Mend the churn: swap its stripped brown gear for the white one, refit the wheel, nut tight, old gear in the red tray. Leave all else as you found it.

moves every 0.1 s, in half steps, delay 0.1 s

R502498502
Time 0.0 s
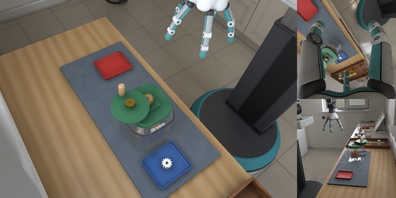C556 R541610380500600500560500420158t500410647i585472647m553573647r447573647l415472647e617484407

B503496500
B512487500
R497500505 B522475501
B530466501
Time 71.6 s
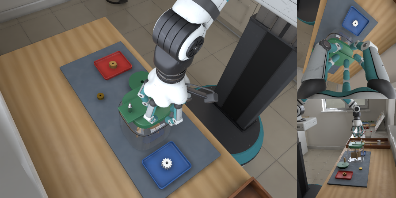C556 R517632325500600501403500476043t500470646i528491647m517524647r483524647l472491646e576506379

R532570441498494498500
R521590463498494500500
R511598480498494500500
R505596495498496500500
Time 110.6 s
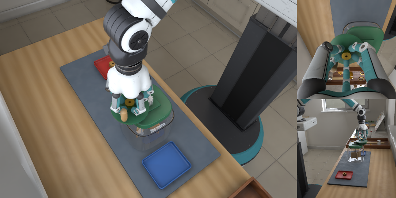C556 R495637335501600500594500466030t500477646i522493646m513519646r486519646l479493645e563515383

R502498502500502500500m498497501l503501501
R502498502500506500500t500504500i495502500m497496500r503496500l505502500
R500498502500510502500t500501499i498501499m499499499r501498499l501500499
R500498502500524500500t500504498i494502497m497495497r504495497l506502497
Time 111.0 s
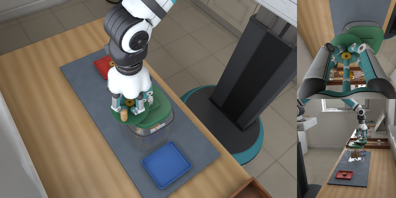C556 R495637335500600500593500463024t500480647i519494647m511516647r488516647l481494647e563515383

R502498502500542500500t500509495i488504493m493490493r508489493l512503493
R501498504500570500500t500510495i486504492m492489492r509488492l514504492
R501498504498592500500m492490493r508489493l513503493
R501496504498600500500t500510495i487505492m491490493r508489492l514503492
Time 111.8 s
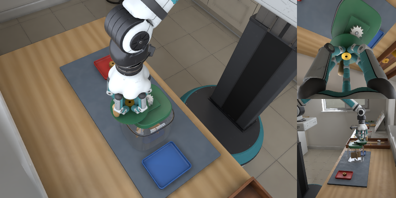C556 R495637335500600500500500400020t500482645i517494645m511514645r490515646l482495645e564515383

R501496504500604500500t500511494i485506491m489488491r509486490l517503491
R503496504500602500500t500510495i487505493m490490493r508487492l515502492
R503496504500602500500t500511494i485506491m489488491r509486490l517502491
R501496504500604500500t500512493i483506490m488486490r511484489l519503489
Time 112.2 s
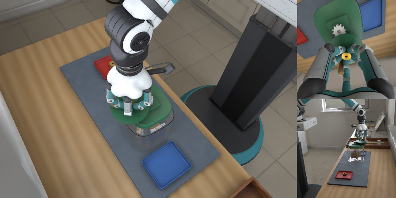C556 R495637335500600500430500429020t500482645i517495645m511515645r489515646l483495646e564515383

R501496504498604500500
R503496504498604500500
R503496504500604500500
R503496504500602500500
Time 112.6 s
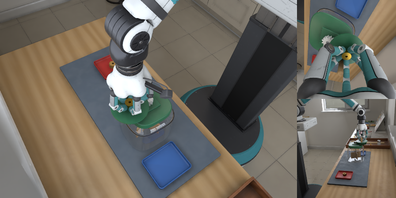C556 R495637335500600500400500500020t500482645i517495645m511515645r489514646l483495645e564515383

R503496504500602500500
R503496504500604500500
R503496504498604500500
R503496504498604500500
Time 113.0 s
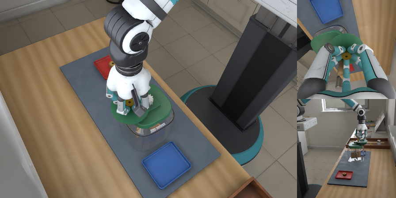C556 R495637335500600501429500570020t500482645i517495645m511515645r489514646l483495645e564515383

R502496502500604500500
R502496502500604500500
R502496502500602500500
R502494502500602500500
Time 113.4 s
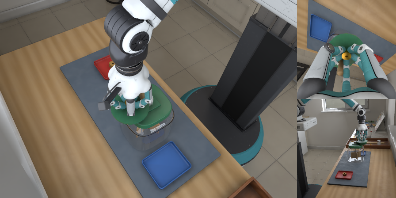C556 R495637335500600500499500600020t500482645i517495646m511514645r489514646l483494645e563515383

R502494502500600500500
R502496502500584500500t500513493i482505489m487487489r511485489
R500496502500562500500
R500494502500534500500
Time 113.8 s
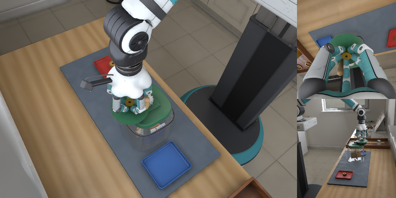C556 R495637335501600500562499578020t500482645i517495646m511514645r489514646l483494645e563515383

Rt500511495i485504492m489489492r509488492l515503492
Rt500509496i488503494m491492494r507490494l512502494
Rt500509495i487504493m491491493r508489493l513502493
R502496502t500509495i488503493m491491493r508490493l513502493
hold
Rt500505498i494502497m495496497r504495497l507501497
Rt500500501i500500501m499500500r500499500l500500501
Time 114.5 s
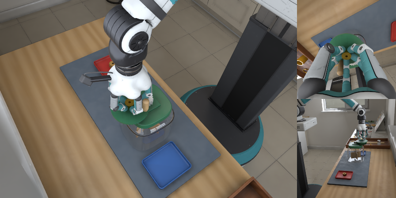C556 R495637335500600500569499572020t500481646i517494646m510515646r489514646l483494646e563515383

R502496502500496500500t500499500i501500500m500501500r499500500l499500500
R500496502500492500500r499501500
R500498502500484500500t500499499i500500499m500500499l499500499
R503498504498468500500i501499499m501500499r500501499l499499499
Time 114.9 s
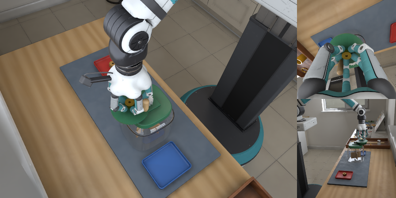C556 R495637335500600500566499575024t500480646i519494646m511517646r488516647l481494646e563515383

R503498504498444500500t500497500i503498500m502502500r498503500l497499500
R500496502500420500500m502502500r498503500l497499500
R500498502500404500500i502499500r499502500
R500498502500398500500t500499500r499502500l498499500
